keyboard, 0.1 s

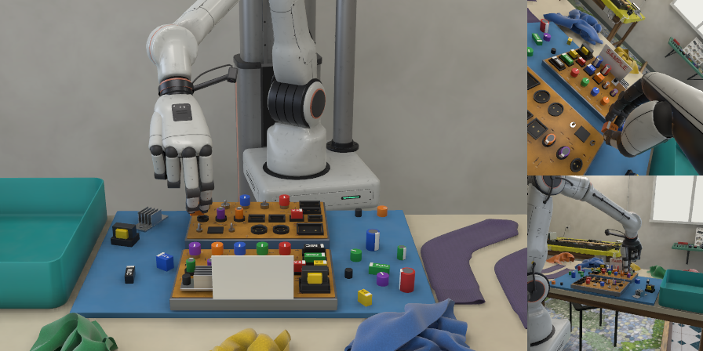R -130 573 1315, 0 100 -1, 19 -1 -98, 13, tips 21 48 176, 33 83 178, 9 83 177, -14 58 81, -31 59 73. Base. Camera 684, 0 37 93, 100 1 0

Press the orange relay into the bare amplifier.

> d20 w13 e2 x13
